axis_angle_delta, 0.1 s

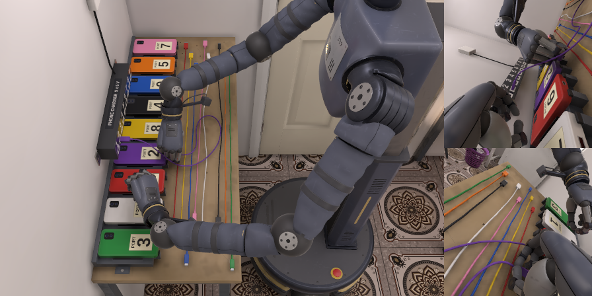R 529 48 20, 4 0 -100, -3 100 0, 0, tips 19 38 106, 19 50 108, 7 44 69, -10 41 62, -21 40 55. L 630 195 81, 64 -42 -64, 2 85 -53, 1, tips 17 -35 106, 18 -58 108, 6 -43 74, -10 -40 66, -21 -39 59. Base. Camera 368 805 1144, 2 -58 -82, -100 -3 0

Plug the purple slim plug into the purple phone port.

right position: 0.7 -0.2 0.0; rotation: -1.00 -0.07 -0.03 6.0; gripper: 0.0; thumb: -0.1 1.0 -0.5; index: 0.2 -1.0 -0.7; middle: 0.0 0.0 0.0; ring: -0.1 0.0 -0.1; little: 0.0 0.0 0.0
left position: 0.1 0.1 -0.1; rotation: -0.32 0.94 0.14 0.1; gripper: 0.0; thumb: 0.0 0.0 0.0; index: 0.0 0.0 0.0; middle: 0.0 0.0 0.0; ring: 0.0 0.0 0.0; little: 0.0 0.0 0.0
